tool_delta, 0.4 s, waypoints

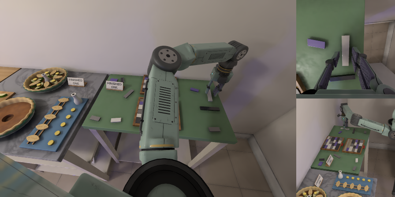R 376 478 488, 0 100 0, 98 0 -21, 36. Base. Head 22 48. Camera 1314, 0 74 67, 100 0 0

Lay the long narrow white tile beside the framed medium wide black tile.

R502500516500500501501 B500500500 E497499
